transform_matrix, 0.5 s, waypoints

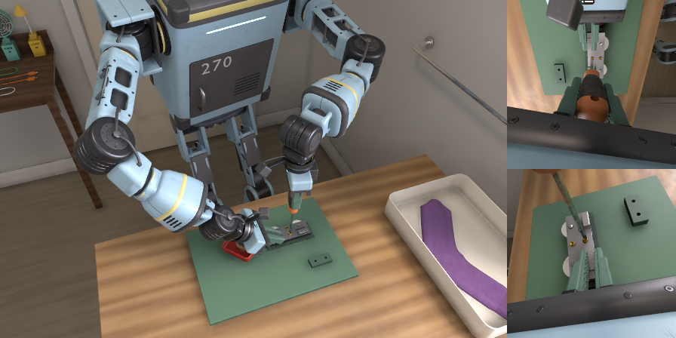R 490 -88 46, 14 75 -65, 98 -19 0, 10. L 495 -49 189, -1 1 -100, -91 42 1, 31. Base. Camera 993 -451 942, -61 35 -72, 51 86 -1
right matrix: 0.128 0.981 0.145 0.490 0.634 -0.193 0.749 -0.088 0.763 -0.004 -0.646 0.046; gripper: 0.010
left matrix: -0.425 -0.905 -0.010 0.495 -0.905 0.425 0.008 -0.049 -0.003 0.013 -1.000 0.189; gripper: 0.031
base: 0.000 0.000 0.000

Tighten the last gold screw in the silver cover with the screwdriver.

right matrix: 0.129 0.981 0.147 0.491 0.634 -0.196 0.748 -0.088 0.763 -0.004 -0.647 0.046; gripper: 0.000
left matrix: 0.642 -0.767 -0.009 0.492 -0.767 -0.642 0.005 -0.049 -0.009 0.003 -1.000 0.189; gripper: 0.000
